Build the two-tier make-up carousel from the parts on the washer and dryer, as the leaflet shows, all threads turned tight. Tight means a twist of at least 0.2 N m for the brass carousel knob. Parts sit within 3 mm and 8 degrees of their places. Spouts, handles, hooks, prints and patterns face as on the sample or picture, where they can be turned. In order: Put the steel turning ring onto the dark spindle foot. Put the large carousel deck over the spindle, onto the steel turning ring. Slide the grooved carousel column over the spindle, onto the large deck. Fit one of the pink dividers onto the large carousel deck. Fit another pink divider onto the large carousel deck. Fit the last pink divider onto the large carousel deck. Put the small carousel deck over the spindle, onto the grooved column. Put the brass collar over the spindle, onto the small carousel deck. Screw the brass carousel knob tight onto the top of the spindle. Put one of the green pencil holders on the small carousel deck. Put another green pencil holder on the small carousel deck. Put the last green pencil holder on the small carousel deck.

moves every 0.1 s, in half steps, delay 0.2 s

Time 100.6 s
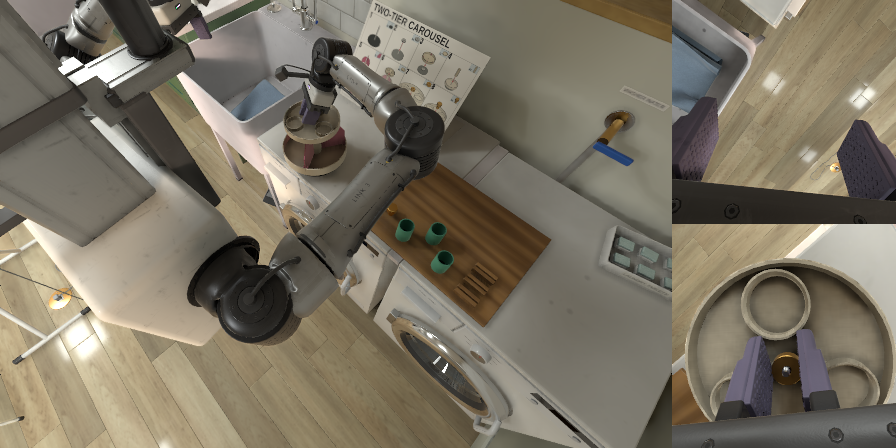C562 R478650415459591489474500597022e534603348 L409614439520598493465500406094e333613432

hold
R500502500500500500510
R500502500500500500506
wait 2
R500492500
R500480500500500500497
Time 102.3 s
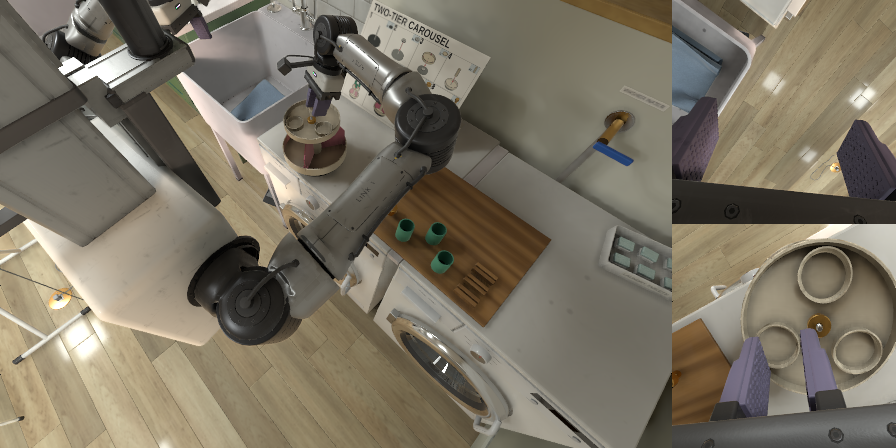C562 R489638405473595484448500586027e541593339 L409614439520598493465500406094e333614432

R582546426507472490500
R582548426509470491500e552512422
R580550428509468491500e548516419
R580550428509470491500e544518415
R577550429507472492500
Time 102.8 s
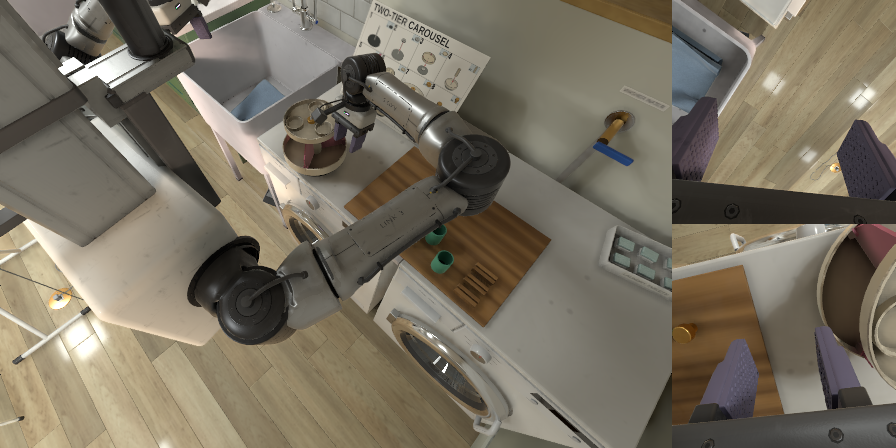C562 R510650386485598486428499570049e556597319 L409614439520598493465500406094e333613432

R577552429509474493500
R575556433511472493500
R571562435511470493500
R560562448511468493500
R543558463512468495500
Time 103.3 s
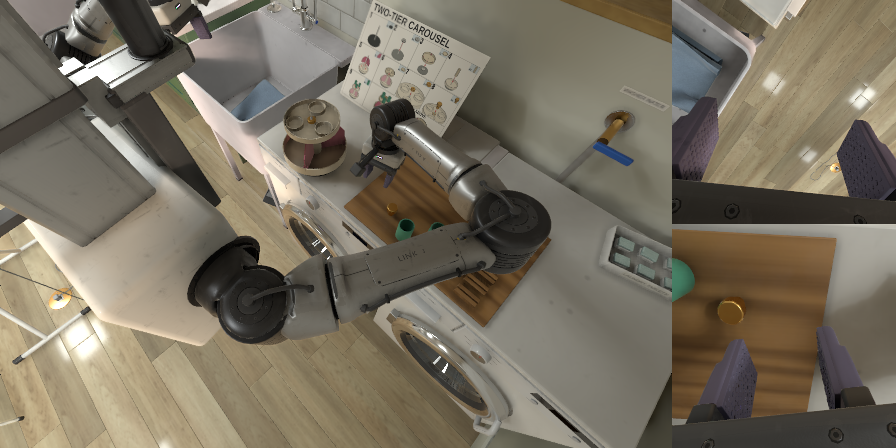C562 R529663368495600492413500549049e564605296 L409614439520598493465500406094e333614432

R524544480510472497500e504516468
R511528493508482497500
R504516500504490498500
hold
hold
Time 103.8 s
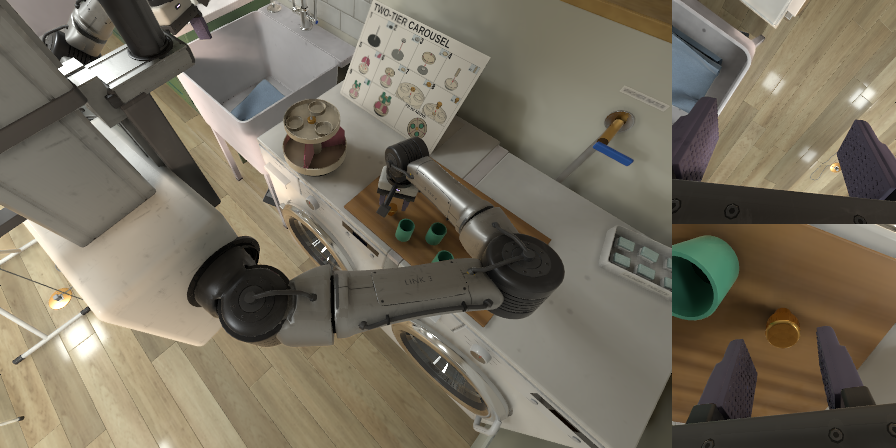C562 R537675361500600500404500528049e566609287 L409614439520598493465500406094e333614432

hold
R500508500
R500520500
R500534500
R500542500
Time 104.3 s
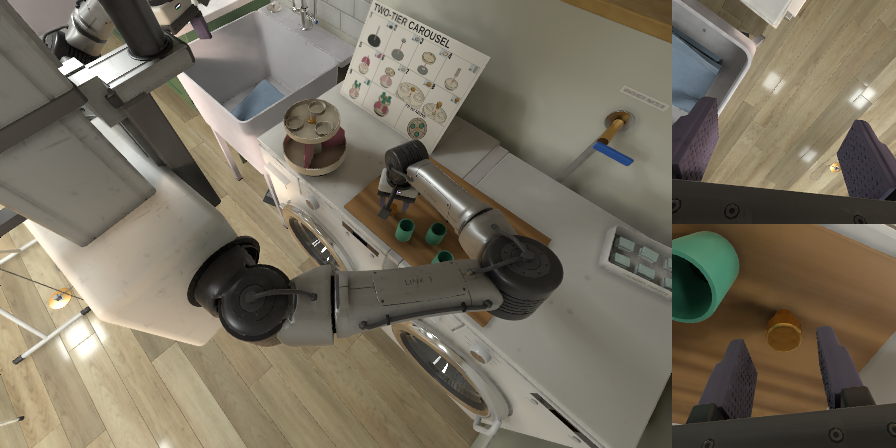C562 R537677361500600500404500527049e566610288 L409614439520598493465500406094e333614432

R500536498
R498526498
R500512500
hold
hold
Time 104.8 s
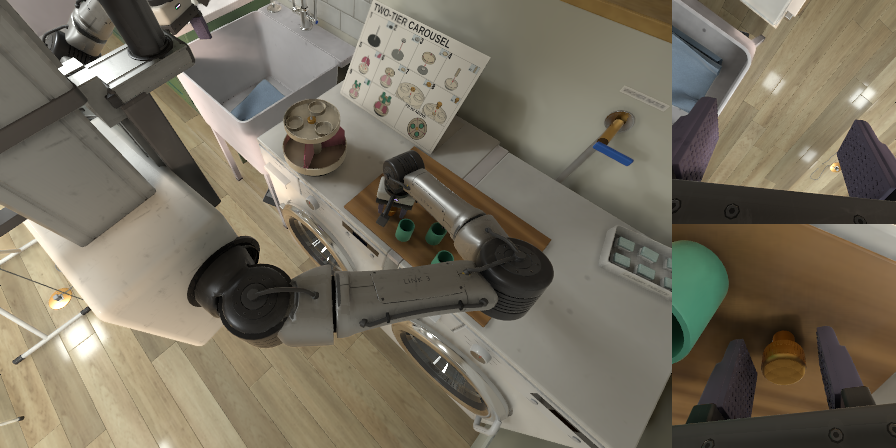C562 R537685361500600500404500527049e565614289 L409614439520598493465500406094e333614432

R500500500500500498475
hold
hold
hold
hold
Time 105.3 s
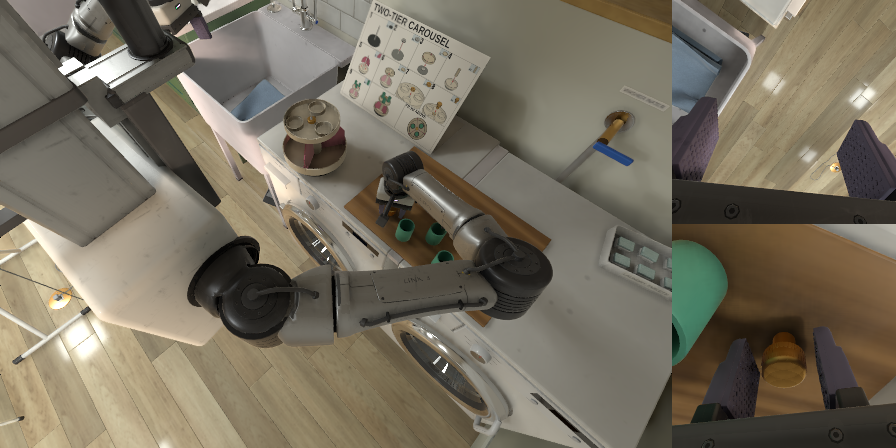C562 R537685361501600500404501527036e565614289 L409614439520598493465500406094e333614432

hold
hold
R500498500500500500494
hold
hold
R500500500
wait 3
R500486500
R498470502500498500500
R491442511500494500500
R480420521500492500500
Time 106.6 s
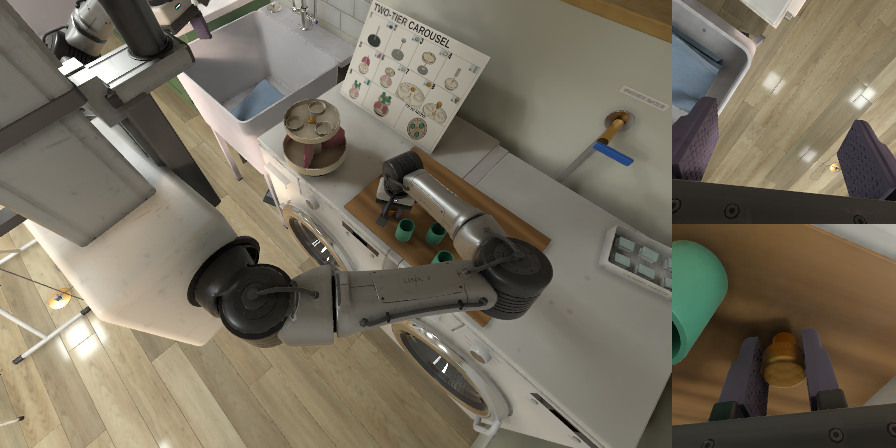C562 R537683361500600500404500527028e566613288 L409614439520598493465500406094e333614432

R463408535500490500500e493452538
R450410548500490500500e488452557
R439416560500492502500e483454569
R435422563500494502500e476458576
R433428565500492500500e470460582
